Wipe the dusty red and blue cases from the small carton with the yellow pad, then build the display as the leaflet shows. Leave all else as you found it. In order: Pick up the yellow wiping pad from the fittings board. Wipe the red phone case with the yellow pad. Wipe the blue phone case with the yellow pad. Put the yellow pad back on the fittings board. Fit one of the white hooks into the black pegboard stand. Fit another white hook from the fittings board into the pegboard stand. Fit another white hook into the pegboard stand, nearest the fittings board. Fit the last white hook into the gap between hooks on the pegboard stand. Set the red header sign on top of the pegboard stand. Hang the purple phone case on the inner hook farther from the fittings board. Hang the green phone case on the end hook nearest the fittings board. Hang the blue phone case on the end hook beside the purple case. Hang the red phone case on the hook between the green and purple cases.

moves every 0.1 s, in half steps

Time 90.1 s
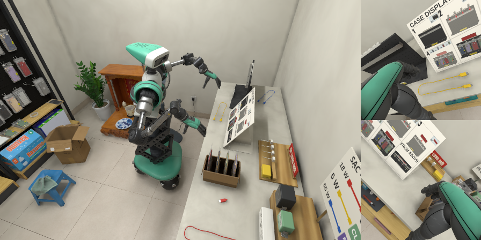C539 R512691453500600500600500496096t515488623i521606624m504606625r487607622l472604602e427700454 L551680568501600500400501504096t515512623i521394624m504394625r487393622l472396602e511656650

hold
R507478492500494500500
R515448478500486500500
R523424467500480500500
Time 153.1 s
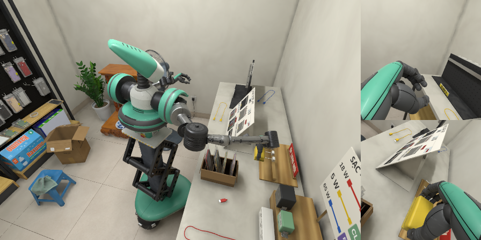C539 R596695416500600500530500595071t515503625i521589625m504590625r487589621l473585609e511635386 L508678594588547498480532407017t515469624i524438625m506438625r490460566l479461560e381694569

hold
R522528498 L477534493497502507500
R542558498500498500500 L452570486496502516500
R553572498 L439588481495502517500
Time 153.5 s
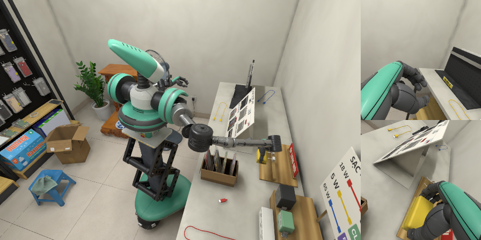C539 R602703416500600500530500596071t515503625i521589625m504590625r487589621l473585609e516638388 L502688592585553496478529407017t515469624i524438625m506438625r490460566l479461560e375694567

R554570496 L440586482495502517500e432482480
R553570498498498499500 L440584482494504519500
R548572498 L440584482494504519500
R533570499 L440586482494504519500
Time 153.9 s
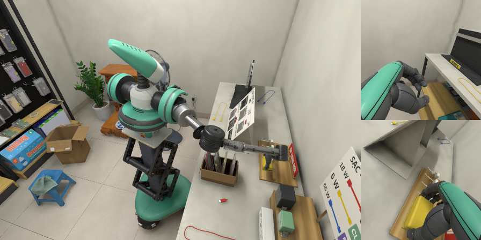C539 R612716416499600500529500596071t515503625i521589625m504590625r487589621l473585609e529645394 L491704589578562492473523406017t515469624i524438625m506438625r490460566l479461560e361690563

R518564499 L442588482494502519500
R507538499501498498500 L440586482494502519500
L440586482495504517500e462474488
L440584482495504517500
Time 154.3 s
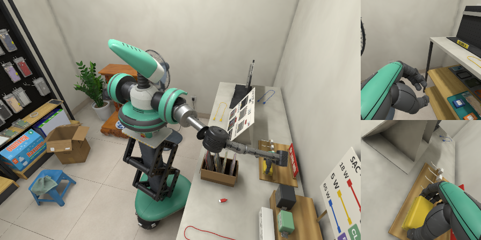C539 R614725415500600500528500596071t515503625i521589625m504590625r487589621l473585609e533650397 L477725584568572488468514406017t515469624i524438625m506438625r490460566l479461560e352685559

L440586484494502519500
L440586482496502520500
R500500500 L442586482494504519500
L442586482494504519500
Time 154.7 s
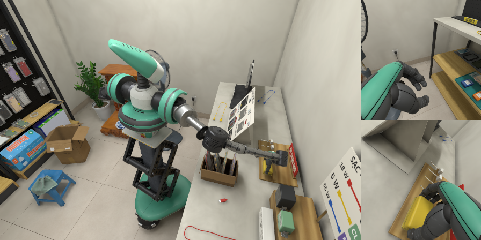C539 R614725415500600500528500596071t515503625i521589625m504590625r487589621l473585609e533650396 L464744581557581484465506407017t515469624i524438625m506438625r490460566l479461560e347682556

L442586482494502519500
L440586482494502519500
L440586482495502517500e494498493
L440586482495502517500
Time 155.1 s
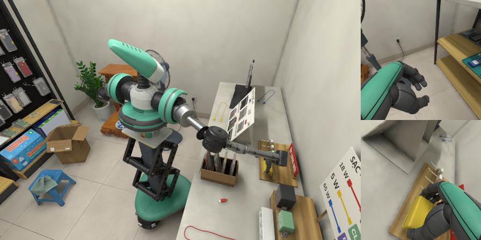C539 R614725415500600500528500596071t515503625i521589625m504590625r487589621l473585609e533650396 L451762577546587480463498407017t515469624i524438625m506438625r490460566l479461560e345681554

L442586482494502519500
L442586482496504520500
L442586482496504520500
L440586482494502519500
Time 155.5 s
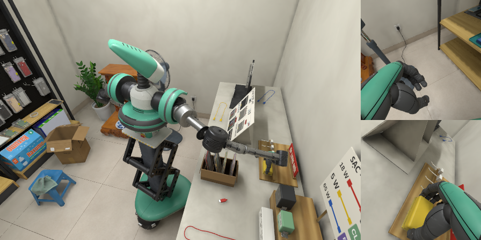C539 R614725415500600500528500596071t515503625i521589625m504590625r487589621l473585609e533650396 L439781573533591476462489408017t515469624i524438625m506438625r490460566l479461560e345684552

L442586482495502517500
L442586482495502517500
L441586480494502519500
L441586480494502519500e519526495
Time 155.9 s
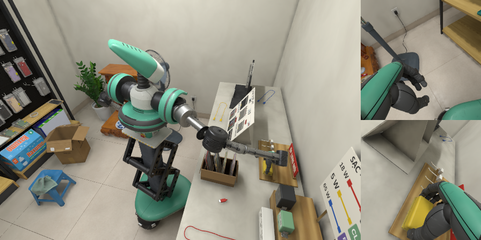C539 R614725415500600500528500596071t515503625i521589625m504590625r487589621l473585609e533650396 L426800569521594471463481409017t515469624i524438625m506438625r490460566l479461560e347689549

L442588482496502520500
L443586485496502520500
L447580482495502517500
L465550490498502510500
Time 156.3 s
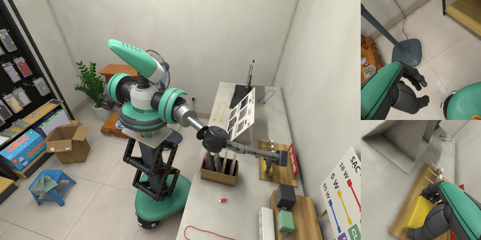C539 R614725415500600500528500596071t515503625i521589625m504590625r487589621l473585609e533650396 L414817566508594468464473411017t515469624i524438625m506438625r490460566l479461560e352696547

hold
L497500501
hold
hold
hold
